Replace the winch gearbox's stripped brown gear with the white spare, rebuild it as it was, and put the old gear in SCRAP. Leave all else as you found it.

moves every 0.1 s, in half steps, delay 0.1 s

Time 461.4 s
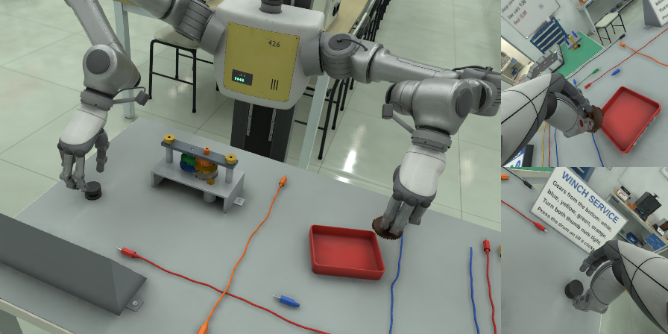C537 R429649423500600500462500407050t513518634i526584635m507584636r489543571e399564521 L578631388500600500537500593009t516464634i526437636m507439636r489454563e647601475

R498534504
R498532504
R498520504
hold
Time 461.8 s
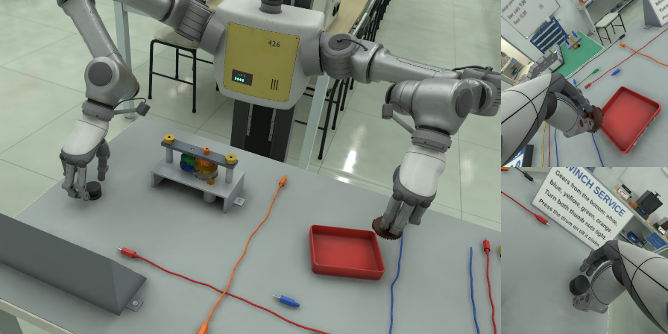C537 R428656424499600500462500407050t513518634i526584635m507584636r489543571e397567519 L578631388500600500537500593009t516464634i526437636m507439636r489454563e647601475

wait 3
Rt500503500i500498500m500498500
Rt501506500i500495500m500495500
Rm500495500
Rt501504500i500495500m500495500
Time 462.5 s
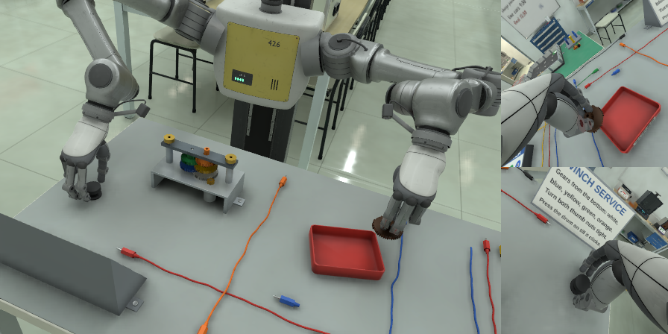C537 R428656424500600500462500407045t514520634i526582635m507582636r489543571e397568519 L578631388500600500537500593009t516464634i526437636m507439636r489454563e647601475

Rt501503500i500495500m500495500
Rt500503500i500495500m500495500
Rt500503500i500495500m500495500
Rt501503500i500495500m500494500
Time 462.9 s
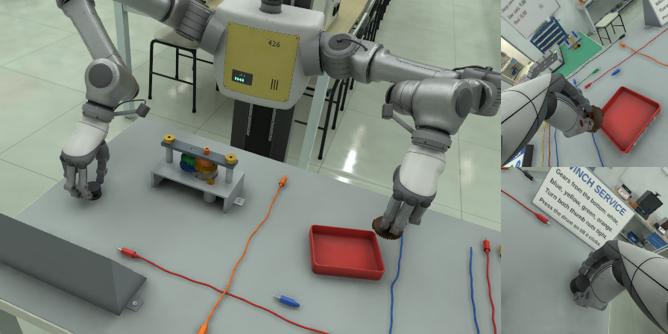C537 R428656424500600500462500407035t514525634i526576635m507576636r489543571e397568519 L578631388500600500537500593009t516464634i526437636m507439636r489454563e647601475

Rt500499500i500495500m500499500
Rt500501500i500499500m500499499
Rt501507499i500499500m500497499r500500499
Rt501512498i499498499m500495498r500500497
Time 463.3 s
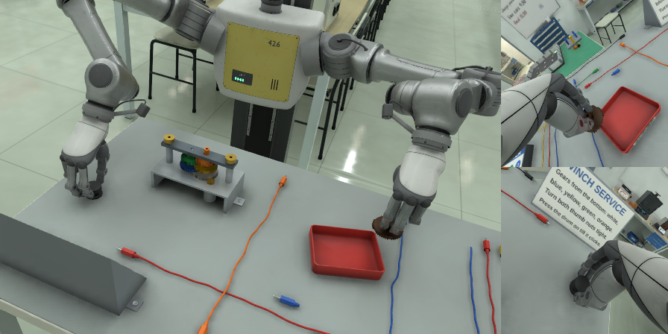C537 R428656424500600500462500407032t514524634i526571636m507573636r489543571e397568519 L578631388500600500537500593009t516464634i526437636m507439636r489454563e647601475

Rt501509498
R500486503t501509498i499496498m500494498r500500497
R501470502499498498500t501509498i500495499r500500497
R511448504t501509498r500500497
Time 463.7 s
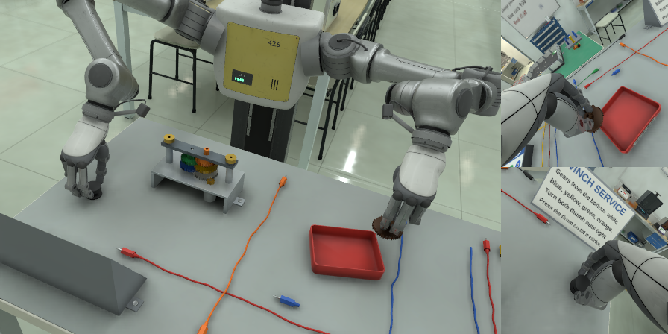C537 R428656424500600500462500407030t515526634i525572635m507572635r489543569e397568519 L578631388500600500537500593009t516464634i526437636m507439636r489454563e647601475

R523434507t501509498r500500497e521462507
R546424510t501510498r500501497e531452504
R564426513t501511498r500501497e537454499
R576434516t501511498i499495499m499494498r500501497e541458493
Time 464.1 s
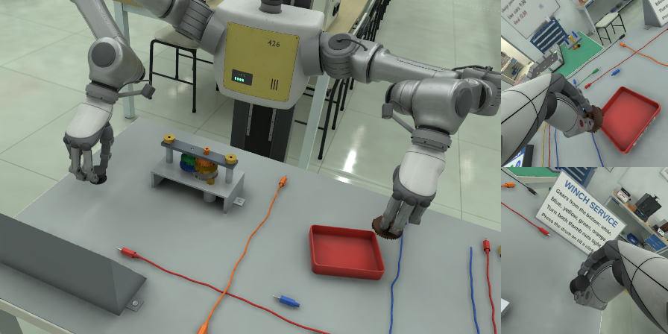C537 R433643425500600499463499407029t515526634i526571635m507572635r489544564e400560522 L578631388500600500537500593009t516464634i526437636m507439636r489454563e647601475

R582442517t501512498m499493498
R588448517t501512498r500501498
R591454518t501512498
R591458518t501512498r500502499e556464481
